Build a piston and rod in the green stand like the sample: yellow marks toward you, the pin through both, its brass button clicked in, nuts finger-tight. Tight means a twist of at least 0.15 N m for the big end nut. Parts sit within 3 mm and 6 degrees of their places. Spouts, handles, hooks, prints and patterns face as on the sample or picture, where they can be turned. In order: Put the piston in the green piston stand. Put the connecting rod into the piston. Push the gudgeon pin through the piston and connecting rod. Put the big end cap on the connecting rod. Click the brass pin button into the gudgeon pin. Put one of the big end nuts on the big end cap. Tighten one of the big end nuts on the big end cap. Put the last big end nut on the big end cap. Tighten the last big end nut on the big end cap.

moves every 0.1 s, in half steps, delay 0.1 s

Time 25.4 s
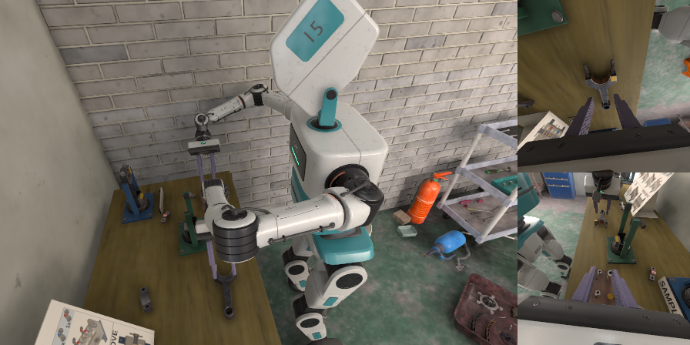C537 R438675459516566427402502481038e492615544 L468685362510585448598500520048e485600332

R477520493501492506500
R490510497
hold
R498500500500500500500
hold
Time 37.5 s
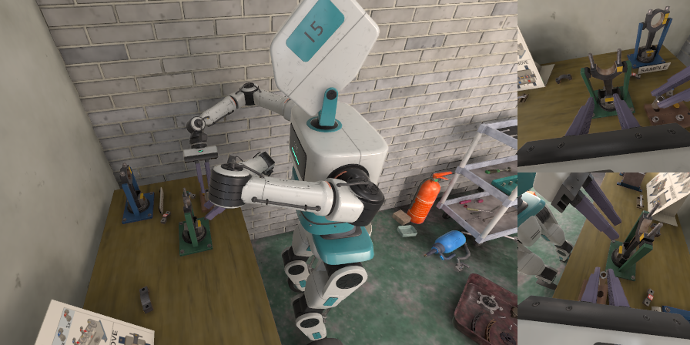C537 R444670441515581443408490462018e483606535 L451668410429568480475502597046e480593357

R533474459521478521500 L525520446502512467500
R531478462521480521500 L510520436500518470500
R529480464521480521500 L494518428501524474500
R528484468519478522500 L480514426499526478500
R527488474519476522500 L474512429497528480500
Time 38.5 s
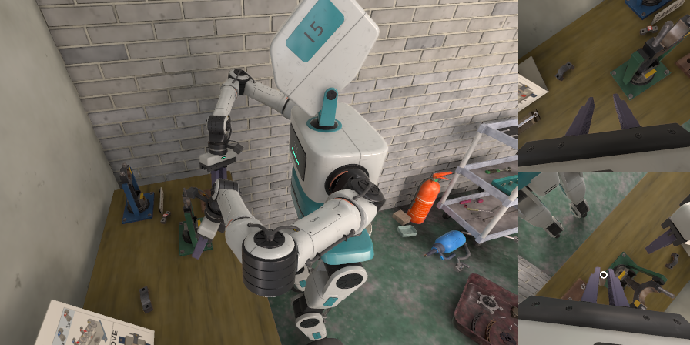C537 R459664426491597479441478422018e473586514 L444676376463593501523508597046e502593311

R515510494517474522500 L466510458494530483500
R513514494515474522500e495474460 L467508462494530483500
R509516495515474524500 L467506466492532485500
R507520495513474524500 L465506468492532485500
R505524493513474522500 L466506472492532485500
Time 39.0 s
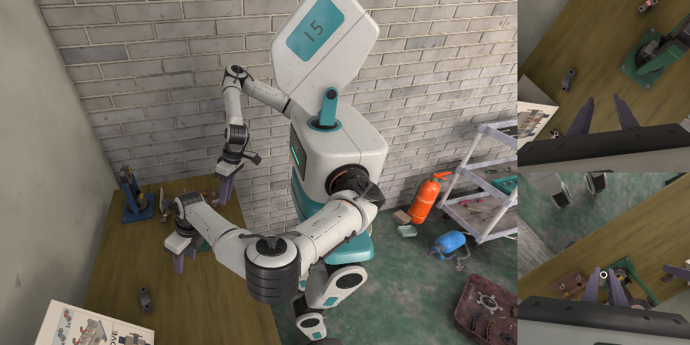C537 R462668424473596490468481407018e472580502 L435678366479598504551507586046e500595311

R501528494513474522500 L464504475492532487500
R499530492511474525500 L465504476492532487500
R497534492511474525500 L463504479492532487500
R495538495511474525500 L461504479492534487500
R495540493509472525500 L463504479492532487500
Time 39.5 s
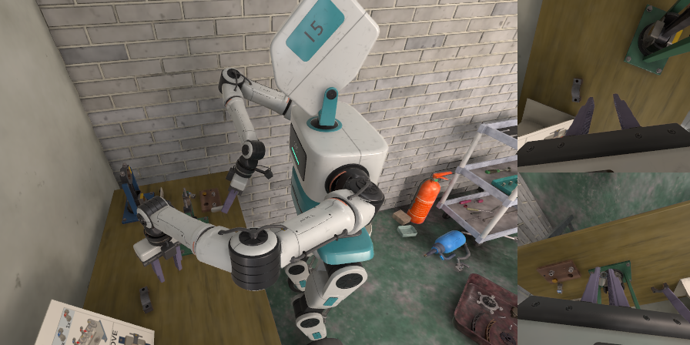C537 R462677422454588491496488401018e469581490 L425679359494600502575504565046e492599320

R495540493509472525500 L467504480492528489500
R493538493509474525500 L470502484493526491500
R488538489509474525500 L480502489495518493500
R480536487509476523500 L489500495497508496500
R470526486506484515500 L496500499498502500500
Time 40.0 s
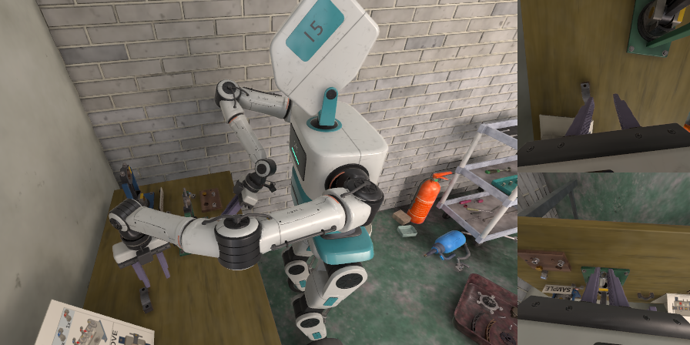C537 R458688420437577485522499403018e467589477 L418680356502600498587499550046e486602330

R466512488503492508500
R475504493
R488500498500498502500
hold
hold
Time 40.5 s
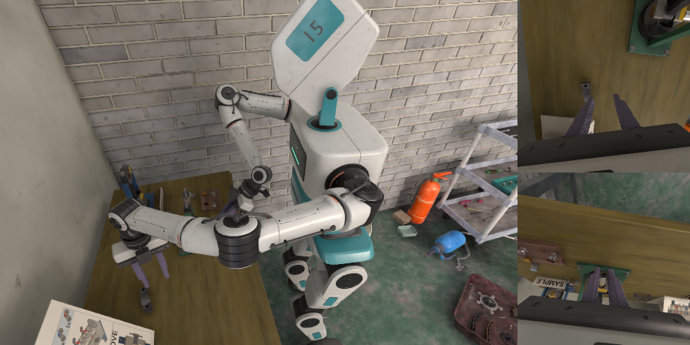C537 R453690418435574483527501404018e466590476 L418680356502600497587500550046e486602330

R500500500
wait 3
R498498498
R494498497
R492498497
R490498497
R490498497
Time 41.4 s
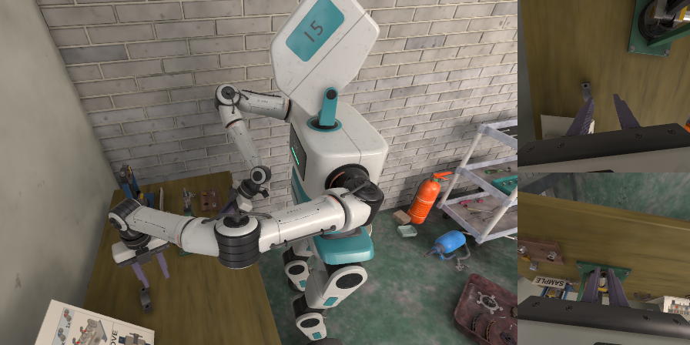C537 R452689417435574483526501404018e466589477 L418680356502600497587500550046e486602330

R490500497
R490500497
R488500498
R488500498
R490500497
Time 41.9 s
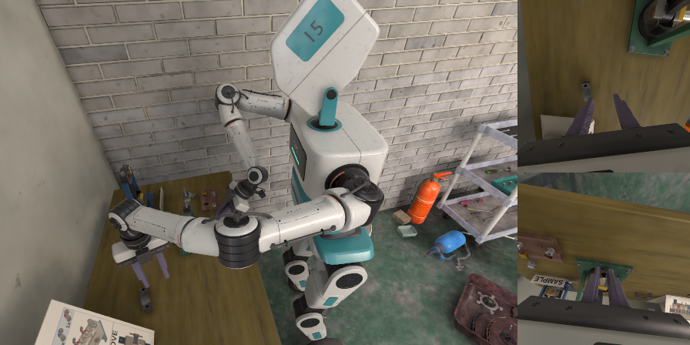C537 R449689416435574483527501404018e466589477 L418680356502600497587500550046e486602330

R490500497
R490500497e503492496
R490500497e503492496
R490500497e500498502
R490500497
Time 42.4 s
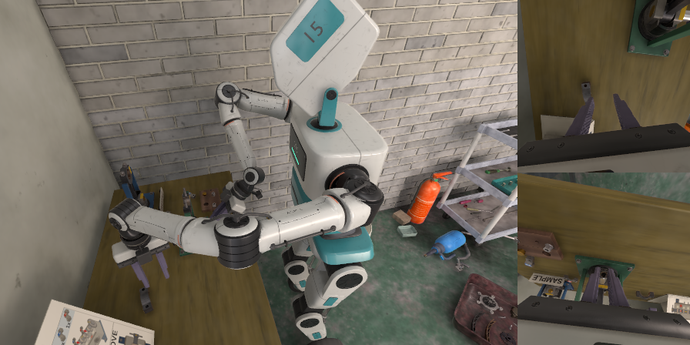C537 R446689416435574483527501404018e467588477 L418680356502600497587500550046e486602330

R490500497
R490500497
R488500498
R490500497
R492500497
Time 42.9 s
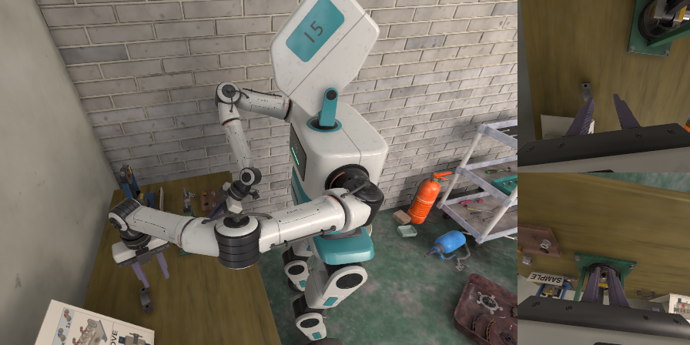C537 R443689415435574483527501404018e467588478 L418680356502600497587500550046e486602330

hold
R498500500
hold
hold
R500500500500502500510 L493504495
R500500500500502500507 L483510490
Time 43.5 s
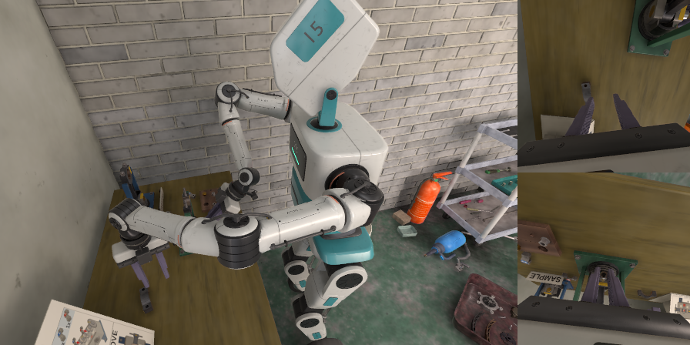C537 R442689415435574483526501403018e467588478 L418680355502600497587500550046e486602330

L470518484500502500500
L459524479
L459530477
L465536480
L480544489
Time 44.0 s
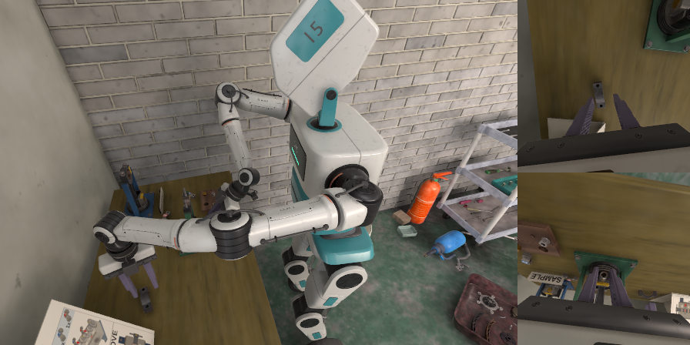C537 R442689415435574484526501403025e467588477 L408688350502600497587499549046e481610342

L493546495
L499540496
L500530498
L500518498
L498508500
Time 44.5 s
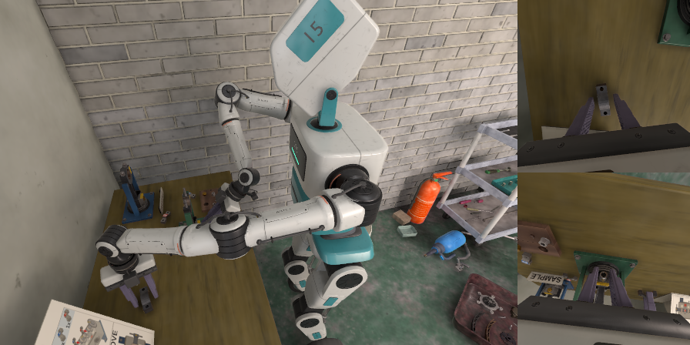C537 R442689415435574484526501403025e467588477 L408697349502600497587500549046e480616345

L498504500
hold
hold
L500500500500502500460
L500500500500502500460
L500500500500500500460
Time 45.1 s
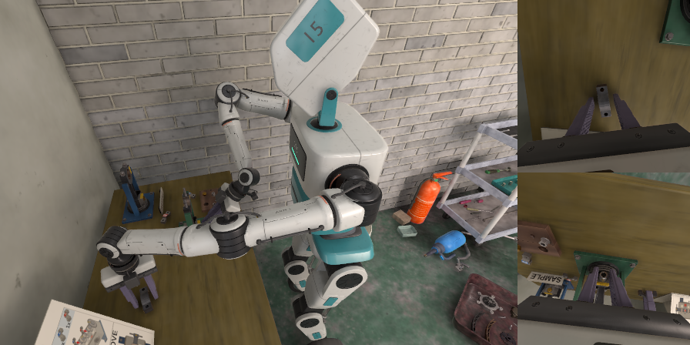C537 R442689415435574484526501403025e467588477 L408698349502600497588500548046e480617345

hold
L500500500500500500466
hold
hold
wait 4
R510498503 L500486500
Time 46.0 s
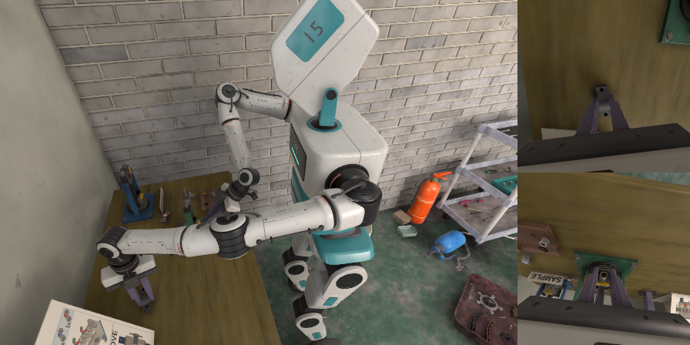C537 R442689415435574484526501403025e467588477 L408698349502600497588500548023e480617345

R525494509500500498513 L500468500500498500500
R542488525504504497500 L499442506502492502500
R550484544505510495500 L500426516503486506500
R537480564509520491500 L499428526505478509500
R511480581510528487500 L498440533507470509500
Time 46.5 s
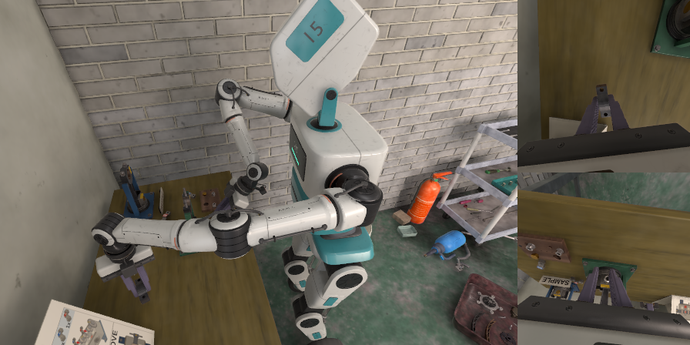C537 R452686424437577492518504402038e468584480 L407683353498600499582503557023e482607338

R484480593511530488500 L497450537508464511500e511460476
R467480599509528493500 L497454539508464511500e515458478
R457482601506526497500 L499454536508464511500e512466482
R452486595500526500500e514508591 L497454535508464511500
R457498588497528506500e505546596 L497454535508466511500
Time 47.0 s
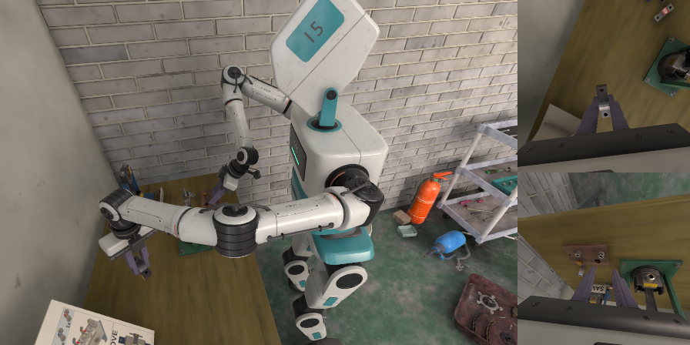C537 R443681450442581511492509401038e472580501 L407670362487599503558505582023e485597333

R468510579493528511500e503566586 L497454535508466511500
R480514559492524513500e505560564 L497454535508464511500
R489514540493518511500e503540536 L498456533508464511500
R495510521495510507500 L498458533509466509500
R497504510499506504500 L498458531509464509500
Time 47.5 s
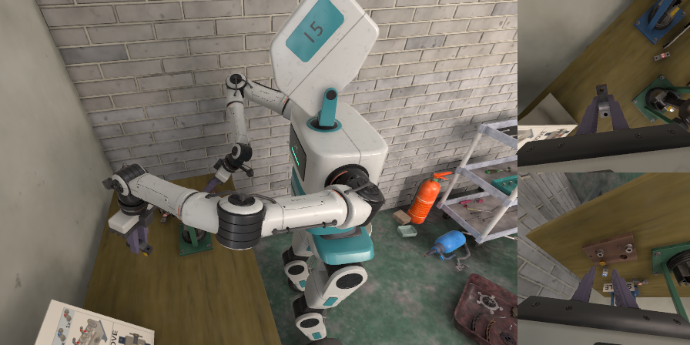C537 R437684465439577518473501404038e473592516 L406658372475597504527503596023e488589332

L500458530509464507500
L502460530509464507500
L502462530509464507500
L502464528511464505500
L501466526510464503500
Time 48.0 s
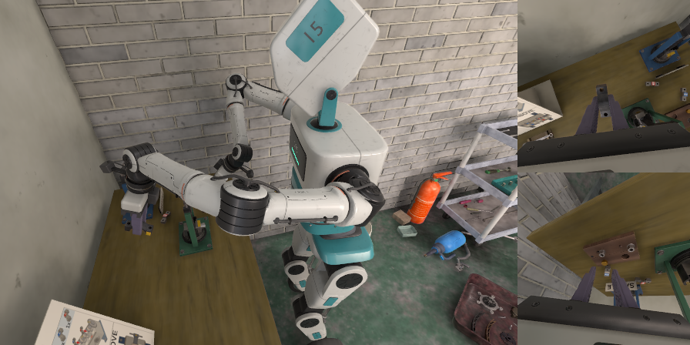C537 R437684465438576519472501404038e472593516 L406647380468595502493495600023e489583335

L503466526510464503500
L505468526512464502500
L505468524512464502500
L505470522512466500500
L507474523514466500500
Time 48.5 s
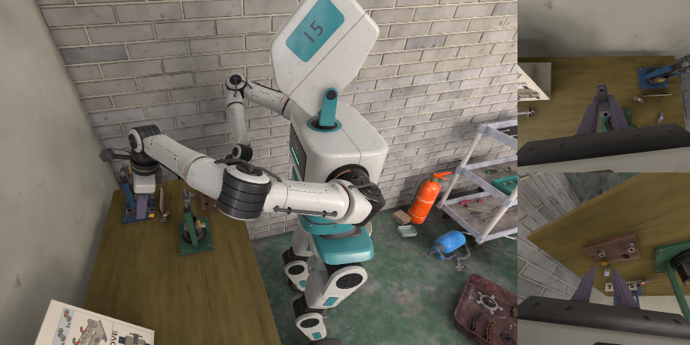C537 R437684465438576519472501404038e472593516 L407639387466594502460484590023e489578339

L509476523514464500500
L509478521512464498500
L511480521512464496500
L513482522512464496500
L517486522509464495500
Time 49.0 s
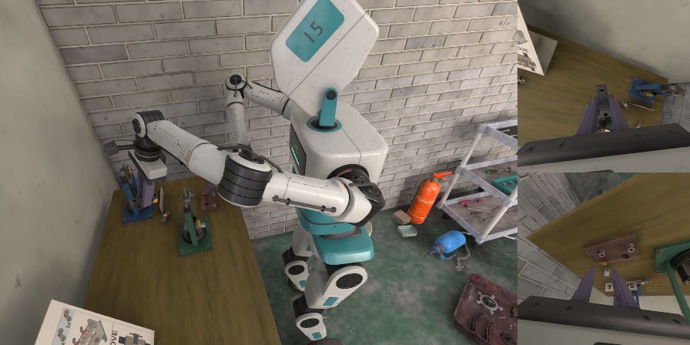C537 R437684465438576519472501404038e472593516 L410633393467594501432475569023e490574344

L519490522509464493500
L519494522509464493500
L523496521509466493500e503486522
L525498523509466491500
L528500525509464489500
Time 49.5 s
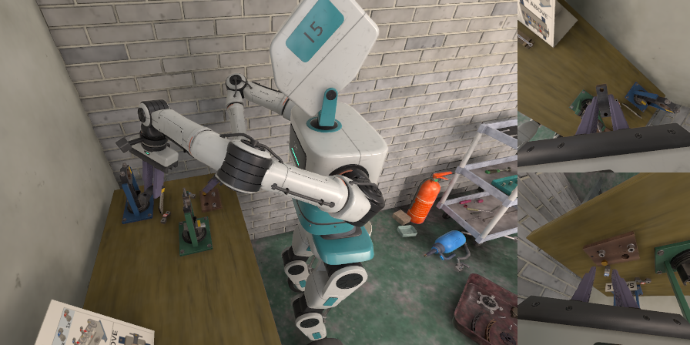C537 R437684465438576519472501404038e472593516 L416632399474597500411476540023e490571350

L527506523509464489500
L529508522507466489500
L531508522506466487500
L533508524508466485500
L533512524508466485500
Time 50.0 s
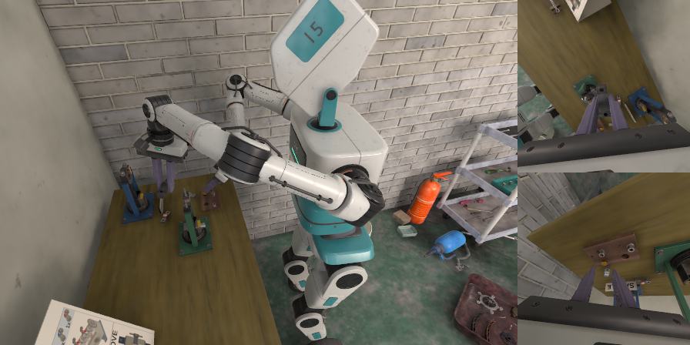C537 R437684465438576519472501404038e472593516 L424634405486599500401486506023e489571355

L531512524506466487500
L531512524506466485500
L531516524506468485500
L522526517505476491500
L513532508503486496500
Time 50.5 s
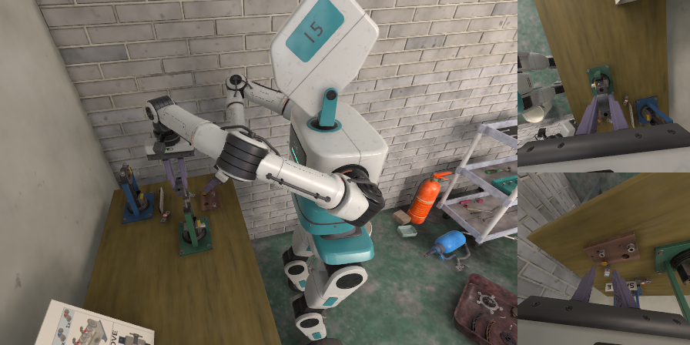C537 R437684465438576519472501404038e472593516 L432639412498600503403498476023e488573357

L504522503
L500510500
hold
L500500500
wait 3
L500500500
L498504502498500498500
